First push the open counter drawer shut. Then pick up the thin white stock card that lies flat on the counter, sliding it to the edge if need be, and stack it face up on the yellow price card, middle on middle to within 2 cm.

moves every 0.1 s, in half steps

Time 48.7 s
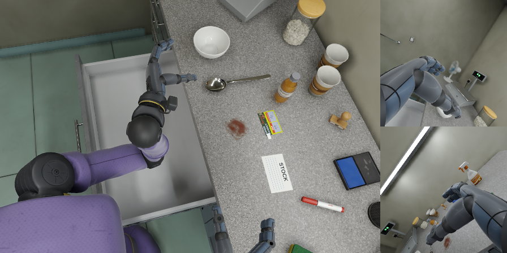C566 R536638264522510597596516477083t517489604i526592607m507592607e525635159 L504644357572523566562522425083t517511604i526408607m507408607e485714321

R499498497 L499498497t503500500i500501500m500501500
Lt514493501i500510501m500510501
Lt514486502i500515502m500515502
L496496499t511485501i500515501m500515501
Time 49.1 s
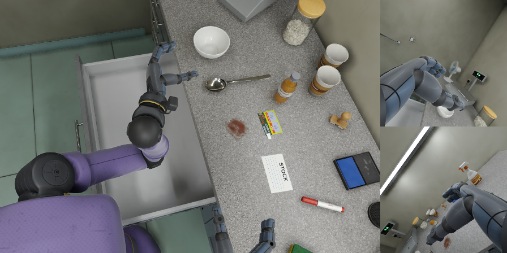C566 R536638264522510597596516477083t517489604i526592607m507592607e525635158 L504644357572523566562522425068t529503606i526419608m507419608e485714320

Lt507485500i500515500m500515500
Lt504488499i500515499m500515499
Lt503490499i500515498m500515498
Lt503494499i500515497m500515497
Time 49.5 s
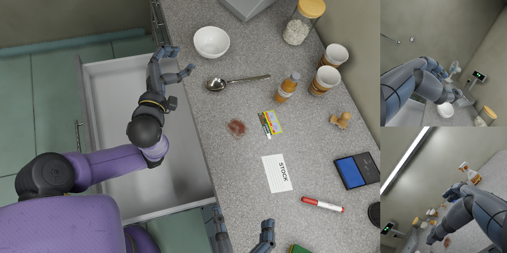C566 R536638264522510597596516477083t517489604i526592607m507592607e525635158 L504644357572523566562522425040t534489605i526434607m507434607e485714321

Lt505496499i500514496m500514496
Lt506498499i500514495m500514495
Lt507499498i500513494m500513494
Lt507500498i500513493m500513493
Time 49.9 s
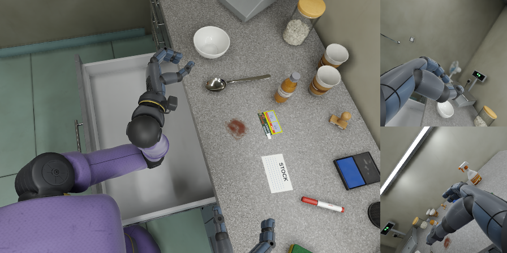C566 R536638264521510597596516477083t517489604i526592607m507592607e525635158 L504644357572523566562522425017t541486604i526453601m507453601e485714321

Lt507500498i500512493m500512493
Lt507500498i500511492m500511492
Lt507500498i500511491m500511491
Lt507500498i500510491m500510491
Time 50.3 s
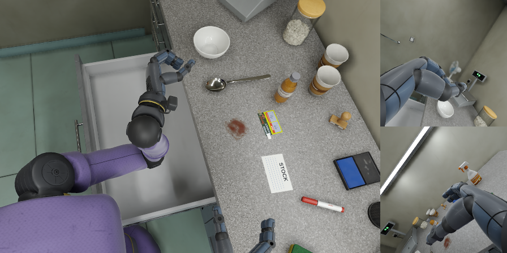C566 R536638264521510597596516477083t517489604i526592607m507592607e525635159 L504644357572523566562522425003t550486601i526467591m507467591e485714321

L497496497t507499498i500509490m500509490
L495494496t506499497i500508490m500508489
Lt506499497i500505492m500506491
Lt506499497i500503494m500504493
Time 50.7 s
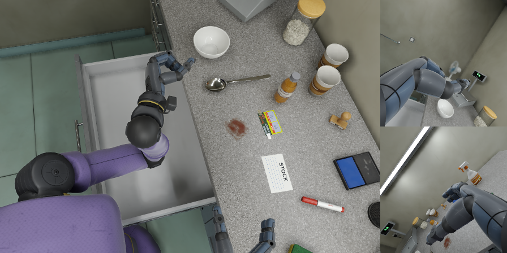C566 R536638264521510597596516477083t517489604i526592607m507592607e525635158 L504643357572523566562522425000t557485598i526476580m507476580e485713321

Lt506499497
R496496499 Lt506499497i500500499m500501498
R494484498e507512504 L497486497t506499497e513496460
R494468498e511516506 L494468498t506498496e523482421
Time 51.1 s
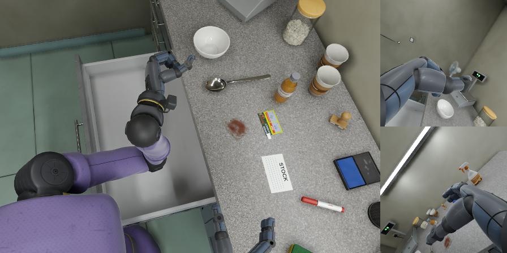C566 R536636265521510597596516477083t517489604i526592607m507592607e526636159 L504642357572523566562522424000t565484595i526477578m507477578e486713317

R496454494501500498500e508506507 L495454496t507498496e523464411
R495446496e503496505 L495446496t507499495e521450416
R496450499e500490506 L497448497t507499495e512448430
R498452499e499486504 L498452499t507500495e505448439
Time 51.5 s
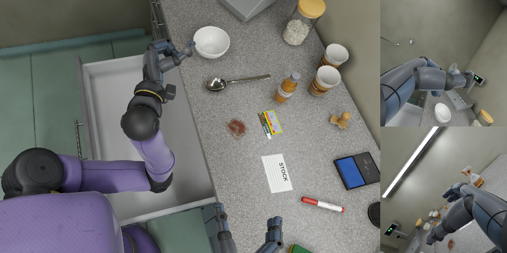C566 R535625264522510597596515477083t517489604i526592607m507592607e527635160 L503631357572523566562522425000t573482589i526477578m507477578e491702300

R500456500e497484503 L500456500t506500495e501452446
R500458500e497484503 L499458497t506500494e500452449
R498460499e499486504 L499458497t506499494e499450445
R499466497e499490504 L500466500t506499494e494452441
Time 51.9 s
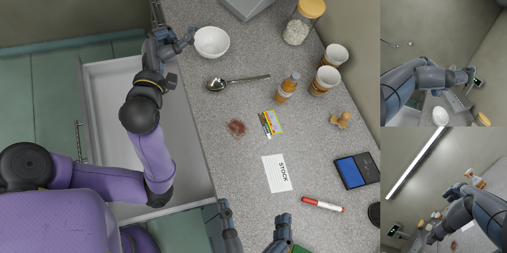C566 R536617264521510597596515477083t517489604i526592607m507592607e526631161 L503623357572523566562521425000t579482583i526477578m507477578e492691288

R501482498502500501500e501500503 L501480498t505497494e493466443
Re501510503 L501494498t505497494e496484461
Lt505497494e501496485
Lt504496494
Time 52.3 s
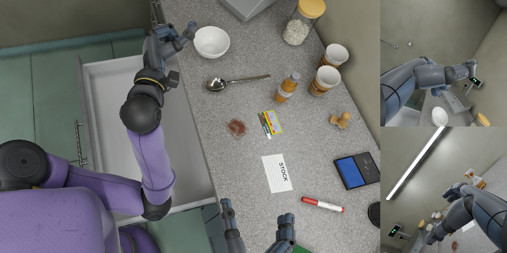C566 R536616264521510597596515477083t517489604i526592607m507592607e526631162 L504621357572523566562522425000t586478576i526477578m507477578e491686280

Lt504496494
R496494499 Lt504496494
L494502504501500503500t504496494e497508516
L494512517501502509500t504496493e490522539
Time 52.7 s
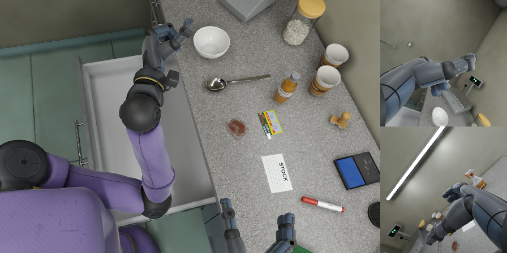C566 R536615264521510597596515477083t517489604i526592607m507592607e526631162 L504622358572524566562523425000t591473568i526477578m507477578e491686281

L495526536501502515500t504494491e478536567
L492540552501502521500t504493489e463546589
L488556563503504528500t503493489e441558605
L483564570504504533500t503494490e416564616
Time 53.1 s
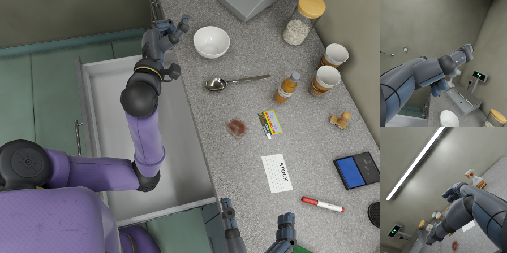C566 R536616264521510597596515477083t517489604i526592607m507592607e526631162 L502632370568535565555535424000t596465555i526477578m507477578e482696299

L477570572505504535500t502494491e391562616
L470572568507504536500t501495492e385554589
L463574562510504535500t501496494e394548550
L459574554510506535500e398546522
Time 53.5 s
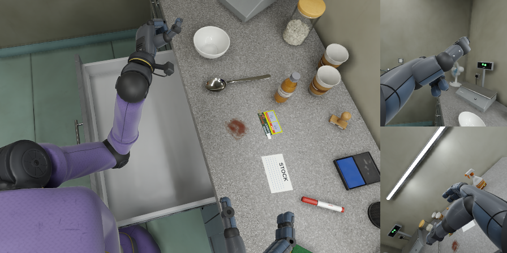C566 R536615265521510597596515477083t517489604i526592607m507592607e526631162 L496647383559547565542551425000t598460547i526477578m507477578e459709318

L453576548510506533500t500499499e393542507
L444576543513506532500
L438578537514506530500
L432576528514508528500
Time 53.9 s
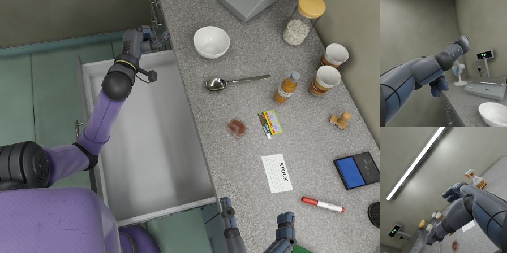C566 R536615265521510597596515477083t517489604i526592607m507592607e526631162 L485664393550554567524566429000t598459546i526477578m507477578e434717318

L428576521514510528500
L425574516515510526500
L423572511513510523500
L419570503514510521500e378482450
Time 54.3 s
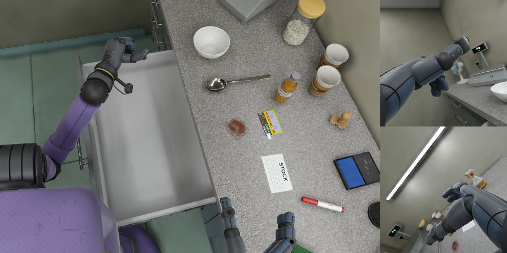C566 R536615264521510597596515477083t517489604i526592607m507592607e526631162 L467682397544556570503577436000t598459546i526477578m507477578e406719309

L416568498515512519500e380470448
L416566494515514518500e396466445
L415564489513514517500
L416562487513514517500
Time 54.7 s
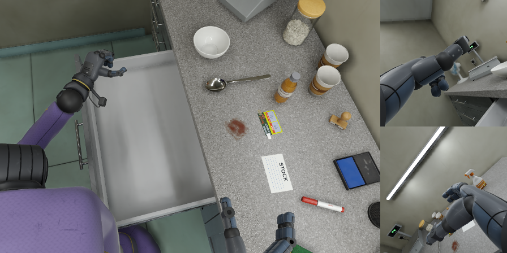C566 R536615264521510597596515477083t517489604i526592607m507592607e526631162 L449697396544555571486582445000t598459546i526477578m507477578e383712297

L414560485514514515500
L414560480512516514500
L413558476511516512500
L414558474511516512500
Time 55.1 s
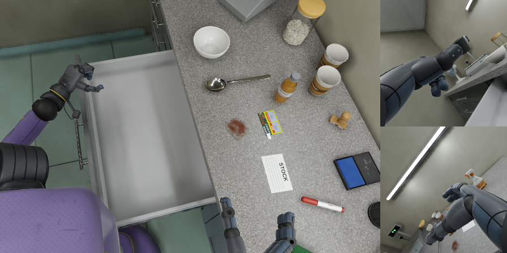C566 R536615264521510597596515477083t517489604i526592607m507592607e526631162 L431711392546553571472585455000t598459546i526477578m507477578e372704286

L414556472511516512500
L415556470511518512500
L415556470511518510500
L418556469510518509500
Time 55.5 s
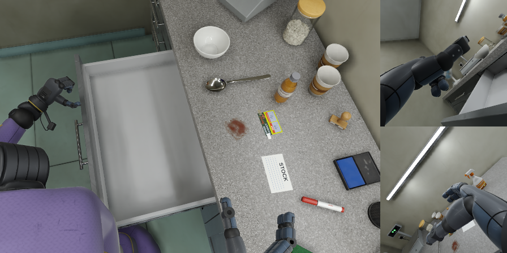C566 R536615264521510597596515477083t517489604i526592607m507592607e526631162 L412723387551551569459585467000t598459546i526477578m507477578e367699281

L420558468509518511500
L421560466510520514500
L427566466510520514500
L435574468510520516500
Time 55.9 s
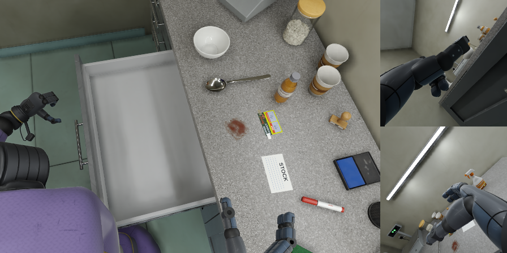C566 R536615264521510597596515477083t517489604i526592607m507592607e526631162 L396738380555551566447582480000t598459546i526477578m507477578e365697285

L457584476510520520500
L486592485512520523500
L518586495512518523500
L544568506510512520500
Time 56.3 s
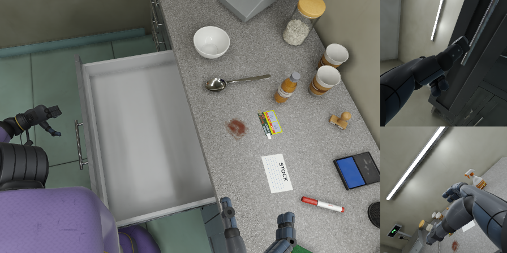C566 R536615265521510597596515477083t517489604i526592607m507592607e526632162 L395757379555554564432573496000t598459546i526477578m507477578e370702298

L547544511510508516500
L537524508505504510500
L522510503502502507500
hold
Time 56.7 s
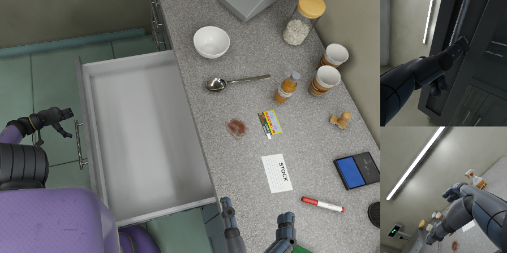C566 R536615264521510597596515477083t517489604i526592607m507592607e526631162 L402762380553556564427569500000t598459546i526477578m507477578e375705302

hold
hold
L502498501
L512500502
L527502502502502501500
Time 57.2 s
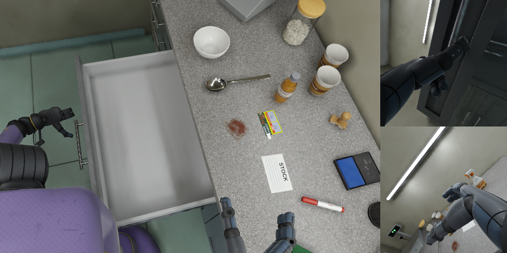C566 R536615264521510597596515477083t517489604i526592607m507592607e526631162 L403762381552556564427568500000t598459546i526477578m507477578e375705302

L537502503501502503500
L540500507501500503500
L543498510501500503500
L547498511
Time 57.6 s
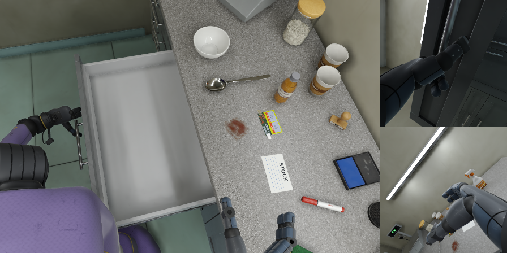C566 R536615264521510597596515477083t517489604i526592607m507592607e526631162 L412763383552556564426567501000t598459546i526477578m507477578e377707301

L553496513499498502500
L568498518499498502500i500497502
L575498520501498504500i500496503
L581496522501498504500i500495504m500499500
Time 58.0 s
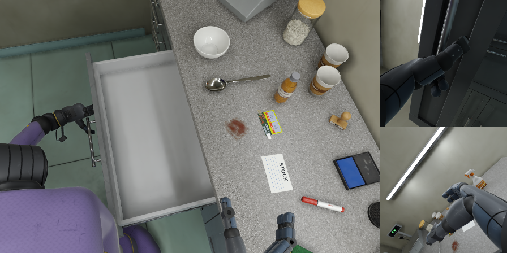C566 R536615264521510597596515477083t517489604i526592607m507592607e526631162 L425763386550558565424565500000t598459546i526477577m507477577e380709301

L587496524499498504500i500495505e532518510
L591496525499498504500i500495505m500501499
L591496523501498504500m500503498
L591496523m500504496
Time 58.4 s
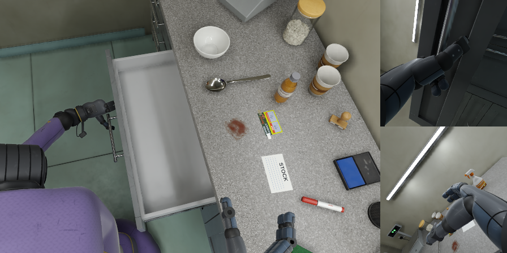C566 R536615264521510597596515477083t517489604i526592607m507592607e526631162 L441763390548559565423564499000t598459546i526475579m507475579e387712304

L589496523499498504500i500497503m500506494
L591496523499498504500
L591496523501498504500i500498502m500506494
L591496523501498504500m500506493
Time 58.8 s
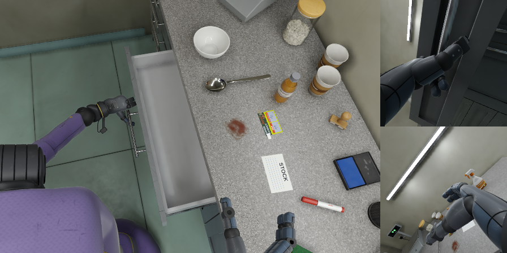C566 R536615264521510597596515477083t517489604i526592607m507592607e526631162 L462763396545561565421561498000t598459546i526477578m507477578e396715310

L589496523499498504500i500496504
L589498523499498504500i500494505m500504494
L588498520501498504500i500494505
L586496520501498504500i500494505m500502496
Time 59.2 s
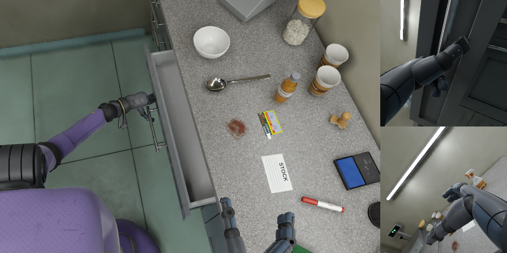C566 R536615264521510597596515477083t517489604i526592607m507592607e526631162 L479763400543562566420560496000t598459546i526478576m507478576e408716317

L580496520499498504500i500494505
L574496518499498504500m500501498
L565494515i500494506m500501500
L555494512501498503500i500493507m500501501
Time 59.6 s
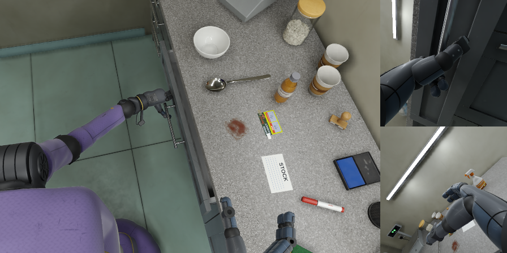C566 R536615265521510597596515477083t517489604i526592607m507592607e526631162 L497763405540563566418557495000t598459546i526477577m507477577e421715323

L548496509i500493508
L544496508499500502500
L540494507m500504497
L536494505499500502500i500495504m500505494
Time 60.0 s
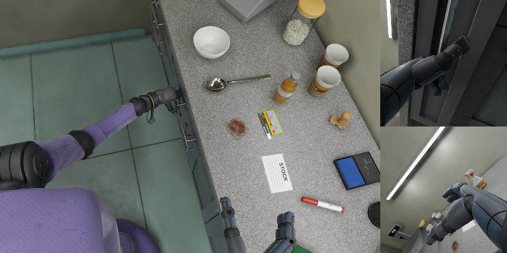C566 R536615265521510597596515477083t517489604i526592607m507592607e526631162 L506763408539564566418556494000t598459546i526476580m507476580e431713326

L530494504i500495503m500506492
L527494502i500496501m500506491
L522496503i500496501m500506491
L520498502499498502500m500505491
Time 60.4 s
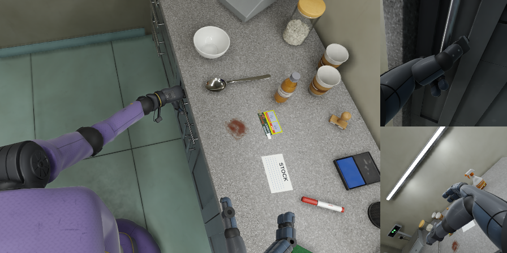C566 R536615264521510597596515477083t517489604i526592607m507592607e526631162 L512763409538564566417556494000t598459546i526476578m507476578e438711328

L518498504i500498502m500503497
L515496501i500499502m500501500
L513494500i500497506m500501503
Li500495508m500500504
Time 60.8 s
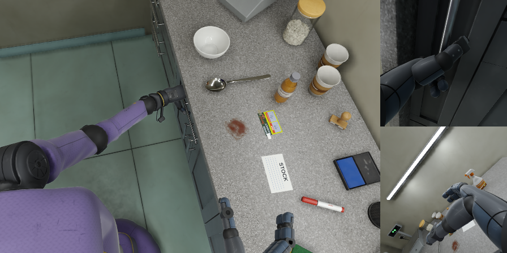C566 R536615264521510597596515477083t517489604i526592607m507592607e526631162 L514763410538565566417555493000t598459546i526478576m507478576e441710329

L508496501i500493510m500498506
Li500493508m500497505
L506496500i500493506m500497503
L497492497i500494502m500497499
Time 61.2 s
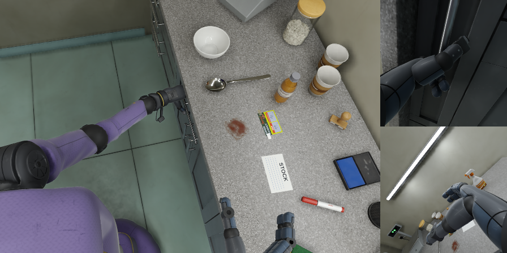C566 R536615264521510597596515477083t517489604i526592607m507592607e526631162 L514763410538565566417556493000t598459546i526477581m507477581e441710329

L482488490500500500500i500494501m500498498
L462478475499502497500i500495500m500500496
R493496496500500500500 L444470459497502495500i500499498m500503495
R493496496 L451454442499504491500i500502499m500504497
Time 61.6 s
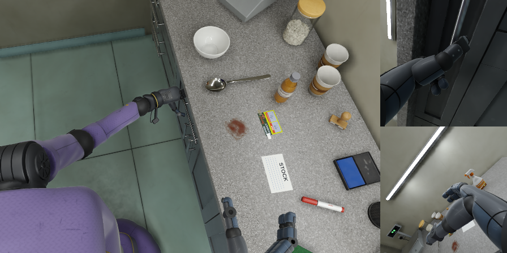C566 R537616264521510597596516477083t517489604i526592607m507592607e526631162 L509761406540565565418556494000t598459546i526473579m507473579e426714325

L470442429499506489500i500502499
L490434421502506488500i500502500
L503428419502506488500
L514428418500508487500
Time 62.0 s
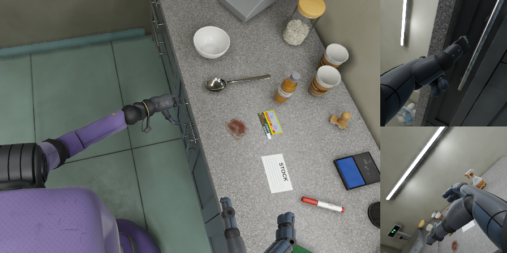C566 R536615264521510597596516477083t517489604i526592607m507592607e526631162 L505749390547562563422562498000t598459546i526476578m507476578e408716318

L524430419500508487500
L532430422500508487500
L536432421499508489500
L542434423499506491500
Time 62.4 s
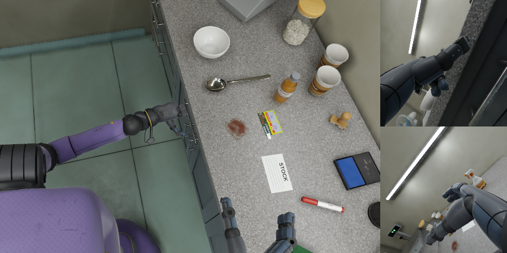C566 R536615264521510597596516477083t517489604i526592607m507592607e526631162 L512733370557557559428569502000t598459546i526477577m507477577e403716315

L547438427499506491500e513500506
L553438429497506491500
L557440428496506492500
L561442429496508494500
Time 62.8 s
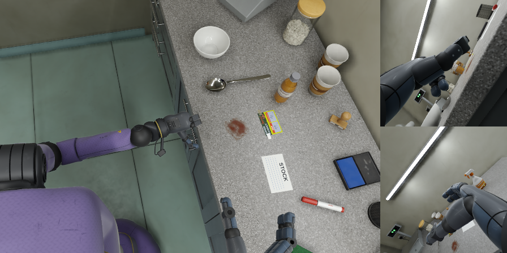C566 R536615264521510597596516477083t517489604i526592607m507592607e526631162 L524720354563555555432573503000t598459546i526477577m507477577e408716316

L564444432494508494500
L568448434493508496500
L572450435492508498500
L575452438492508498500
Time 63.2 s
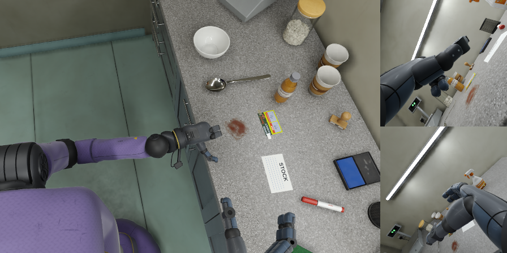C566 R536616264521510597596516477083t517489604i526592607m507592607e526631162 L539710340567556548435576503000t598459546i526477577m507477577e421717320

L579454439490506499500
L582458442489508501500
L585462446487508500500
L590466449487508502500
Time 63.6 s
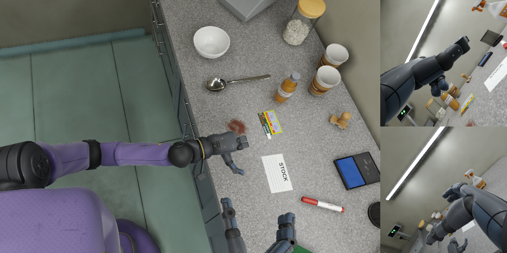C566 R536615264521510597596516477083t517489604i526592607m507592607e526631162 L555703329569559541435576501000t598459546i526477577m507477577e441715318

L593468452486508504500
L596472457486508506500
L596478462484508505500e597456485
L598486469484508505500
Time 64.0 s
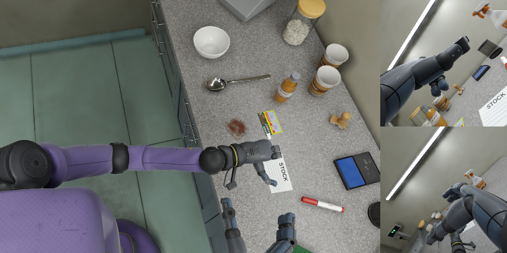C566 R536615264521510597596516477083t517489604i526592607m507592607e526631162 L579697319569566529432573495000t598459546i526477577m507477577e463708314

L601492474483508507500
L597498481481508506500
L587504490483508507500
L566508498486506504500
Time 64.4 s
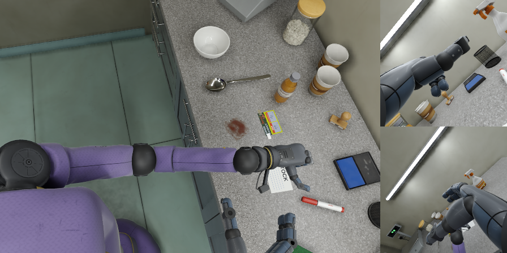C566 R536615264521510597596516477083t517489604i526592607m507592607e526631162 L601698315566573516428568489000t598459546i526477577m507477577e482694310

L541508503491504501500
L518506502
L504500501498502499500
hold
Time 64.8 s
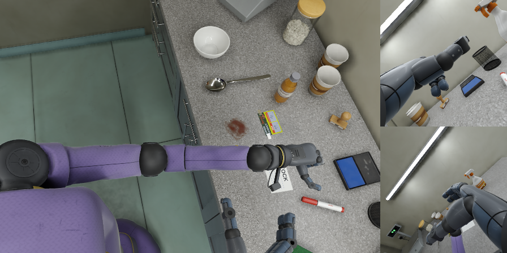C566 R536615264521510597596516477083t517489604i526592607m507592607e526631162 L607699316566574511427567487000t598459546i526477577m507477577e487688308

hold
hold
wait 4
R496500499 L498500499
R498510499e504524506 L498512499e504510493
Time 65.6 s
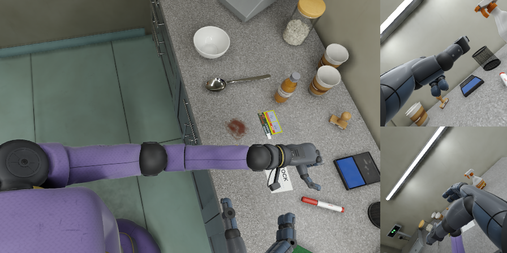C566 R536616264521510597596516477083t517489604i526592607m507592607e526631162 L607700316566574511427567487000t598459546i526477577m507477577e487688308

R500528500e510548509 L498526499e506534489
R500542500e512560508 L498544499e506552489
R500550500500500500500e512562508 L498550499e506554489
R498546499e511556506 L498544499e505550491
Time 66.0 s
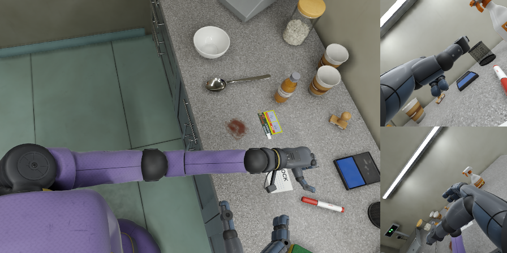C566 R537623264521510597596516477083t517489604i526592607m507592607e528643163 L607708316566574511427567487000t598459546i526477577m507477577e487698306

R494538498e511550506 L496536499500500500500e506548494
R494534498e511546506 L496534499e506548496
R496534499e511546506 L496532499e506550496
R496526499e510540508 L496524499e506550496
